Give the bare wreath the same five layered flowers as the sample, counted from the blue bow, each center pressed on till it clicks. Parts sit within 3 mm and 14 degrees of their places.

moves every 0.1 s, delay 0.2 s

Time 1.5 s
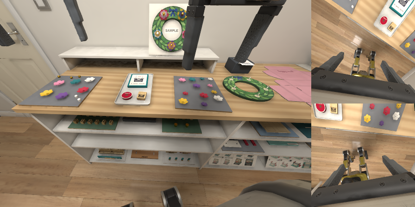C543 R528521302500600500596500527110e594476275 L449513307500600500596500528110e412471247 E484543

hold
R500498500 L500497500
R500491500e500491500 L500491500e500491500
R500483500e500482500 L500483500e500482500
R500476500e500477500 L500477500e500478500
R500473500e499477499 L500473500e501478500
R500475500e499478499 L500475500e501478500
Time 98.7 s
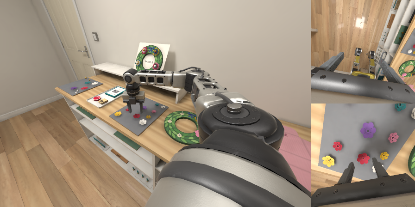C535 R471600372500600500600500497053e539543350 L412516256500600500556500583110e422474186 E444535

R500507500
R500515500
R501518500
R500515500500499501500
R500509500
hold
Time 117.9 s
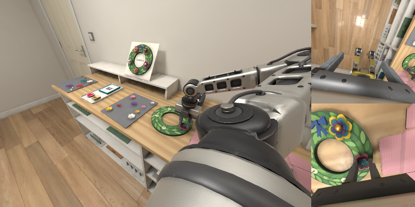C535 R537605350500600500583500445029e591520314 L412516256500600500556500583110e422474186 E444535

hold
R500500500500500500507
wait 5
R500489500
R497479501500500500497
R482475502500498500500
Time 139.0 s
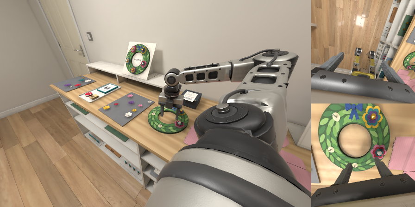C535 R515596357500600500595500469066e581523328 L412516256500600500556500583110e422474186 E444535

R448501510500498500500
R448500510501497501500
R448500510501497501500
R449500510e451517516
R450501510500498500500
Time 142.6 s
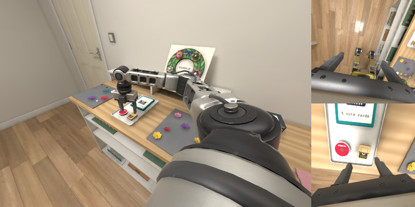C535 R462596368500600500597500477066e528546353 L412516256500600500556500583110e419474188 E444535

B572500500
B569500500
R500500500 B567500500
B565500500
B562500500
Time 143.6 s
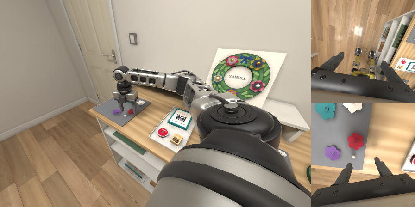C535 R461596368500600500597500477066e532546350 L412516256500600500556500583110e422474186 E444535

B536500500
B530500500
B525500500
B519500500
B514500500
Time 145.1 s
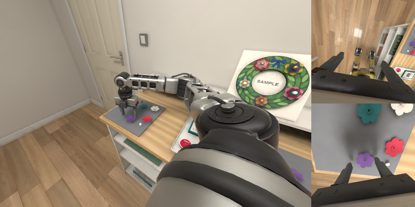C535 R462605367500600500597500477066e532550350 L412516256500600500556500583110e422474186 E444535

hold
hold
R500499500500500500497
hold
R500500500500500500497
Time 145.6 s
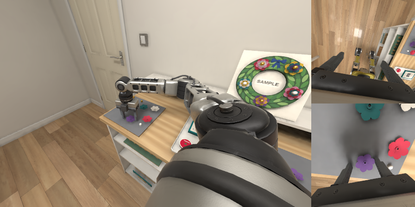C535 R462608367500600500597500477066e532550350 L412516256500600500556500583110e422474186 E444535

hold
R500500500500500500497
hold
R500500500500500500497
hold
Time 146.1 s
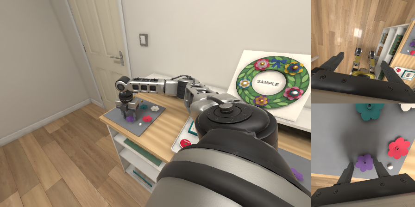C535 R462608367500600500597500477057e532550350 L412516256500600500556500583110e422474186 E444535

R500500500500500500497
hold
R500500500500500500497
hold
R500500500500500500497
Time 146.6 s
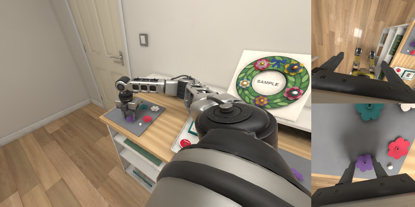C535 R462608367500600500597500477048e532550350 L412516256500600500556500583110e422474186 E444535

hold
R500500500500500500497
hold
R500500500500500500497
hold
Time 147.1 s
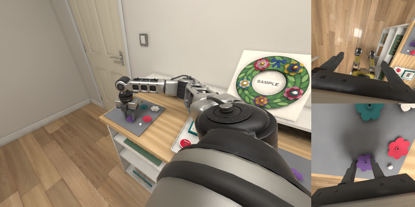C535 R462608367500600500597500477042e532550350 L412516256500600500556500583110e422474186 E444535

R500500500500500500497
hold
R500500500500500500497
hold
R500500500500500500497
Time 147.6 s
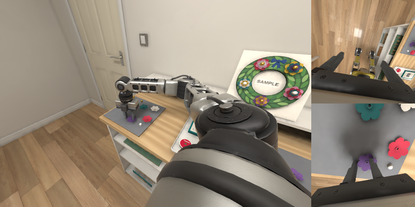C535 R462608367500600500597500477033e532550350 L412516256500600500556500583110e422474186 E444535

hold
R500500500500500500497
hold
R500500500500500500497
hold
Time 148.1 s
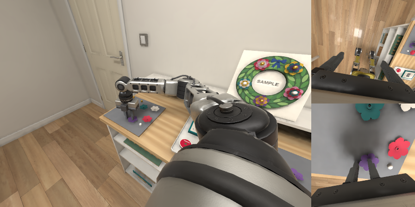C535 R462608367500600500597500477027e532550350 L412516256500600500556500583110e422474186 E444535

R500500500500500500497
hold
R500500500500500500497
hold
R500500500500500500497
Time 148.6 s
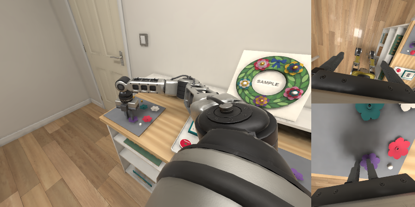C535 R462608367500600500597500477018e532550350 L412516256500600500556500583110e422474186 E444535

hold
R500500500500500500497
hold
R500500500500500500497
hold
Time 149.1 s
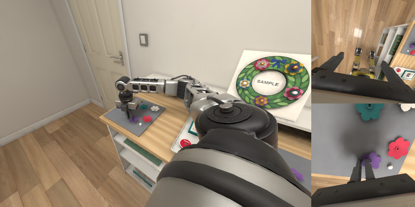C535 R462608367500600500597500477012e532550350 L412516256500600500556500583110e422474186 E444535

R500500500500500500497
hold
hold
hold
hold
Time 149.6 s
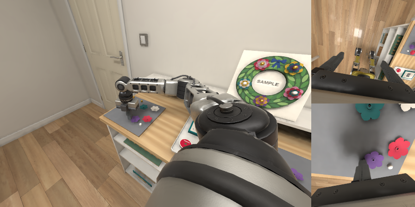C535 R462608367500600500597500477000e532550350 L412516256500600500556500583110e422474186 E444535

R500500500500500500540
R500500500500500500540
R500500500500500500540
R500500500500500500531
hold
hold
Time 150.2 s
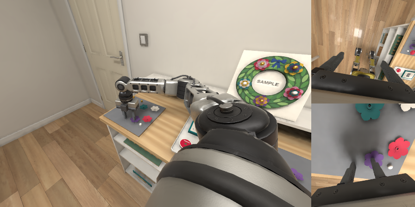C535 R462608367500600500597500478059e532550350 L412516256500600500556500583110e422474186 E444535

R500494501
R500484501
R499478501
R499478500
R500484500
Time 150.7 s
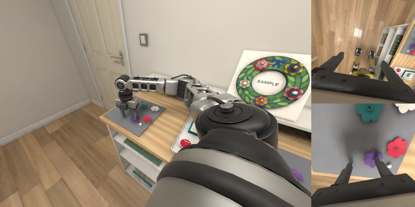C535 R462603367499600500597501478066e532549350 L412516256500600500556500583110e422474186 E444535

R500492500
R500498500
hold
hold
hold
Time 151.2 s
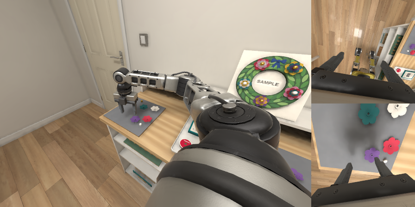C535 R462598367500600500597500478066e532548350 L412516256500600500556500583110e422474186 E444535

R501501500500496500500
R502501500500491500500
R503501499500486500500
R503501499500483500500
R504502499500482500500
R504502499500481500500
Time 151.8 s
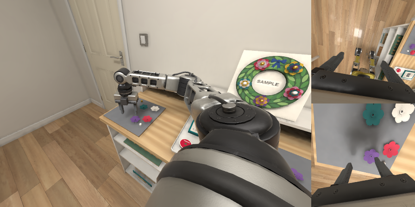C535 R463598367500600500600500493066e533547350 L412516256500600500556500583110e422474186 E444535

R505501499500481500500
R505501500500481500500
R504502500500481500500
R504502499500481500500e505497500
R504501499500481500500e505496500
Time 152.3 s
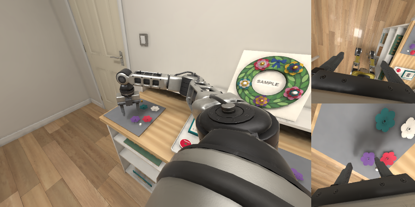C535 R465599367499600500595501531066e535547350 L412516256500600500556500583110e422474186 E444535

R504500500500481500500e504497500
R504502499500481500500
R504502499500481500500
R504501499500481500500
R504501499500481500500
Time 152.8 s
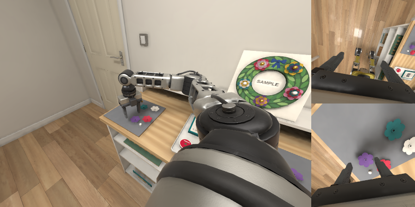C535 R467600366499600500578500563066e538546350 L412516256500600500556500583110e422474186 E444535

R504501499500482500500
R504501499500483500500
R503501499500486500500
R502501500500490500500
hold
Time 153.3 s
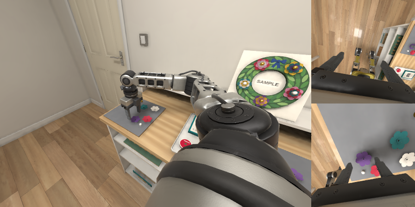C535 R469600366499600500555500583066e540546350 L412516256500600500556500583110e422474186 E444535

hold
hold
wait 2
R500507500500499499500
R500515500
R500518499
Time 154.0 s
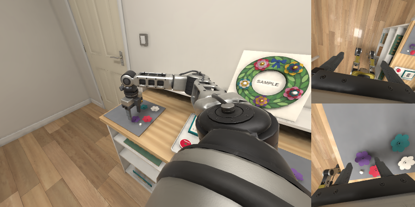C535 R470601366500600500550500587066e540546350 L412516256500600500556500583110e422474186 E444535

R500515499
R500509500
hold
hold
R500500500500500500497
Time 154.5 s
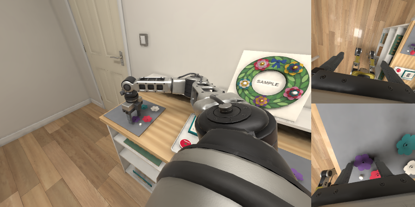C535 R470608365500600500549500587066e539548349 L412516256500600500556500583110e422474186 E444535

hold
R500500500500500500497
hold
R500500500500500500497
hold
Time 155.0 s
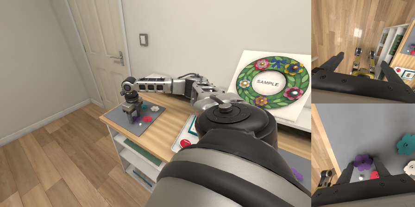C535 R470608366500600500549500587060e539548349 L412516256500600500556500583110e422474186 E444535

R500500500500500500497
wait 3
R500488500
R500476500
R500471500
R500475500
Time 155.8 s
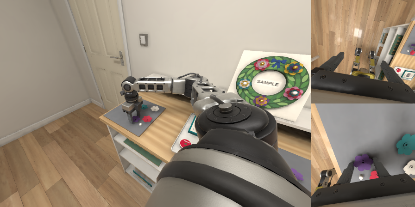C535 R470606365500600500549500587057e540548349 L412516256500600500556500583110e422474186 E444535

R501486500500500500500
R500495500
hold
hold
hold
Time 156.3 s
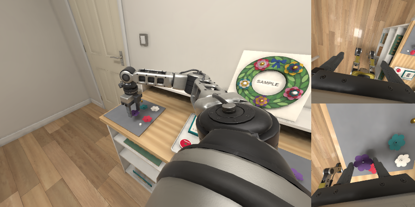C535 R470596365500600500549500587057e540545350 L412516256500600500556500583110e422474186 E444535

hold
B499500500
B495500500
B489500500
B483500500
B476500500
B470500500
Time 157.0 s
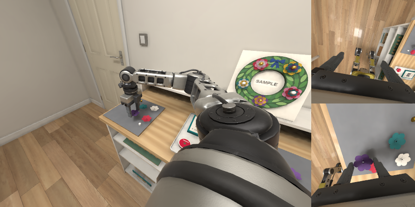C535 R470596365500600500549500587057e541545349 L412516256500600500556500583110e423474185 E444535

B465500500
B460500500
B455500500
B451500500
B446500500
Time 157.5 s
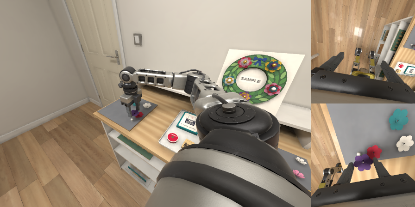C535 R470596365500600500549500587057e542545348 L412516256500600500556500583110e424474185 E444535

B442500499
B438500499
B436500500
B433500500
B430500500
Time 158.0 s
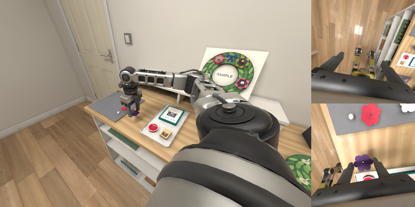C535 R470596365500600500549500587057e543545348 L412516256500600500556500583110e425474184 E444535

B428500500
B427500500
B426500500
B426500500
B426500500
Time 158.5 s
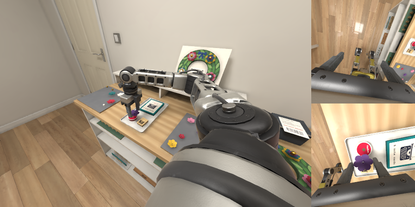C535 R470596365500600500549500587057e543545347 L412516256500600500556500583110e425474184 E444535

B427500499
B428500499
B430500500
B431500500
B434500500
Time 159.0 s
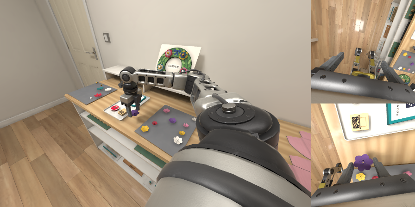C535 R470596365500600500549500587057e540545350 L412516256500600500556500583110e422474186 E444535

B437500500
B441500500
B444500500
B449500500
B453500500
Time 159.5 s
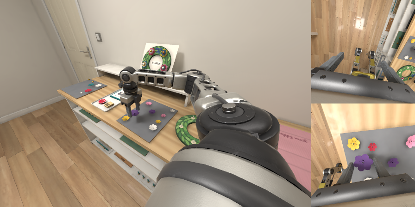C535 R470596365500600500549500587057e540545350 L412516256500600500556500583110e422474186 E444535

B458500500
B463500500
B469500499
B474500499
B480500500
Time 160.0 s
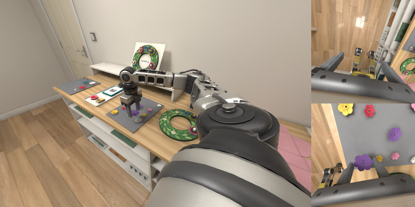C535 R469596365500600500549500587057e540545350 L412516256500600500556500583110e422474186 E444535

B486500501
B492500500
hold
hold
hold
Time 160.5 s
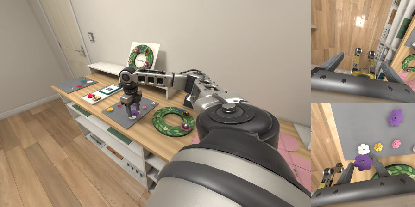C535 R470596365500600500549500587057e540545350 L412516256500600500556500583110e422474186 E444535

hold
hold
R508499497500504500500
R517498494500509500500
R527497492500513500500
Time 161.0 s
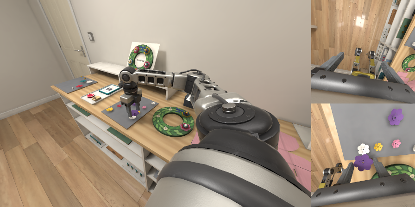C535 R470596365500600500550500587057e541545350 L412516256500600500556500583110e422474186 E444535

R533496489500516500500
R536495488500518500500
R537495488500519500500
R541496486499519500500
R545497485499518500500
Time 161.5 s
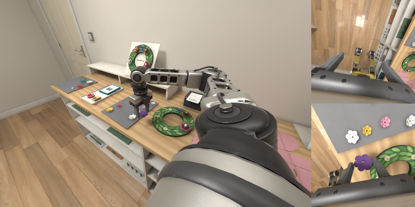C535 R486594360500600501572500569057e559538345 L412516256500600500556500583110e422474186 E444535

R543499486500516500500
R537503488500513500500
R527509491499508500500
R518513494
R509509497
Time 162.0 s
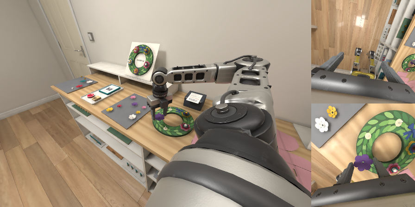C535 R507594353500600501589500546057e577526333 L412516256500600500556500583110e422474186 E444535

hold
hold
hold
hold
R500500500
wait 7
R502506495
R505511490
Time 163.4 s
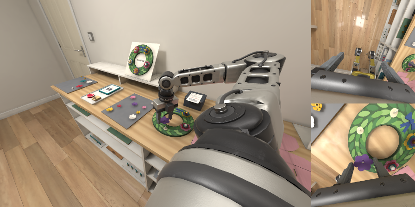C535 R511597352500600500589500545057e578525332 L412516256500600500556500583110e422474186 E444535

R505512490
R503511494
R501510498
R500510500
R500511500
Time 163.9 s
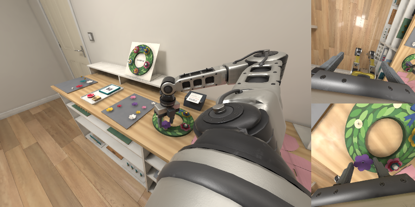C535 R512602348500600500589500545057e579524331 L412516256500600500556500583110e422474186 E444535

R500510500
R500506500
hold
hold
hold
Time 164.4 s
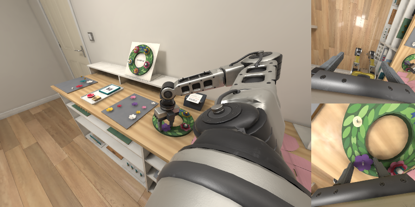C535 R512607348500600500589500545057e578525332 L412516256500600500556500583110e422474186 E444535

hold
R500500500500500500507
hold
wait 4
R500488500e505502496
R497475501500500500497e504501496
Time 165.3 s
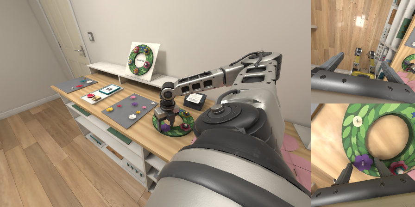C535 R512607348500600500589500545064e578525332 L412516256500600500556500583110e422474186 E444535

R484469504500503500500
R469470507500508499497
R457475510500512499500
R452481512500515500497
R451484512500517500500
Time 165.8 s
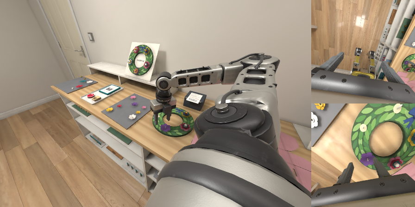C535 R503593350500600500593500538058e571531338 L412516256500600500556500583110e422474186 E444535

R451485512500518500497
R452486512501518500500
R455488511501518500500
R464490509500514500500e460505509
R475493506500509500500
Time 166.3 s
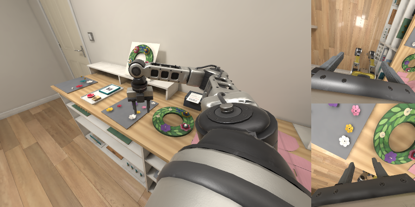C535 R477585357500600500600500506052e545543349 L412516256500600500556500583110e422474186 E444535

R487496503501505500500
hold
hold
hold
hold
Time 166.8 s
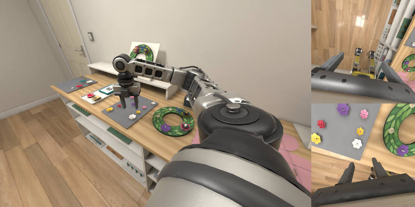C535 R468582359501600500600499493052e538543350 L412515256500600500556500583110e422474186 E444535

B501500500
B508500500
B520500500
B534500500
B547500501
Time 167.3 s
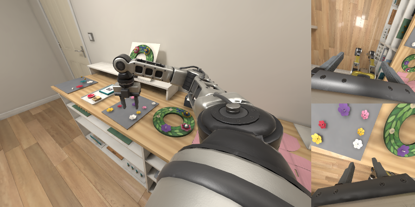C535 R468582359500600501600500494052e537543351 L412515256499600500556500583110e422474187 E444535

B556500501
B560500501
B560500501
B558500501
B551500500
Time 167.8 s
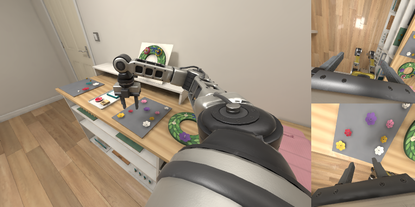C535 R468582359501600500600499494052e538543350 L412516256500600500556500583110e422474186 E444535

B541500500
B529500500
B515500501
hold
hold
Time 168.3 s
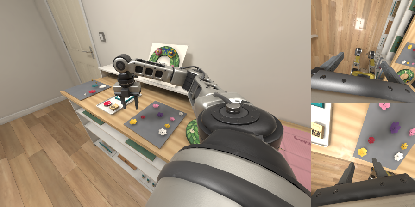C535 R468582359501600500600499494052e538542350 L412516256500600500556500583110e423474186 E444535

hold
hold
hold
hold
R500501500
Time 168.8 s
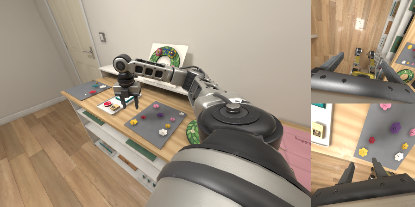C535 R468582359501600500600499494052e538543350 L412515256500600500556500583110e422474186 E444535

R500510500500497500500
R500520500500494500500
R501530501500492500500
R501535501500490501500
R500531501500491501500
R500522501500494501500
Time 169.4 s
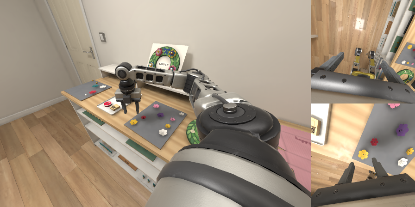C535 R468594359500600500600500505052e539546350 L412515256500600500556500583110e422474186 E444535

R500511500500497500500
R500503500500499500500
hold
R500500500
hold
hold
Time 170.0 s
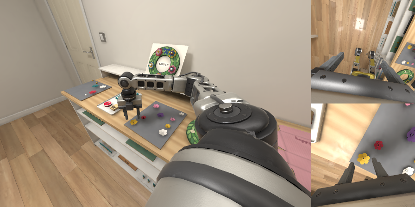C535 R468600359500600500599500511052e540547349 L412515256500600500556500583110e422474186 E444535

R500508499
R501515499
R501518500
R500515500
R500510500
R500503500
